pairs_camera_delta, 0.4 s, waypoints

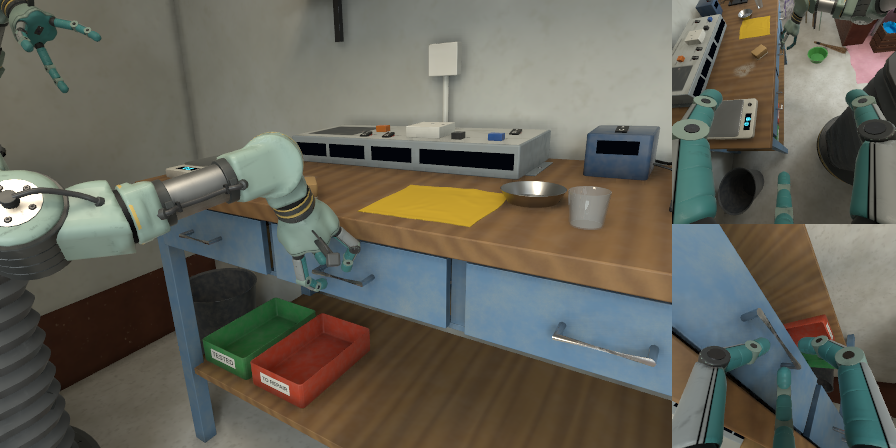R -11 73 770, 30 64 71, -95 20 23, 38, tips 0 -27 147, 23 13 147, -23 14 147. L -590 -360 1005, 70 70 -17, -31 7 -95, 142, tips 0 82 147, 71 -41 147, -71 -41 147. Camera 380, -6 -95 -32

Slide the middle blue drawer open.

R: position x=+11 y=+20 z=+23 rotation rx=+0.1 ry=+0.2 rz=-0.2 grip=-14 thumb thumb_x=+0 thumb_y=+8 thumb_z=+0 index index_x=-7 index_y=-4 index_z=+0 middle middle_x=+7 middle_y=-4 middle_z=+0 | L: position x=+0 y=+0 z=-1 rotation rx=+0.0 ry=+0.1 rz=-0.1
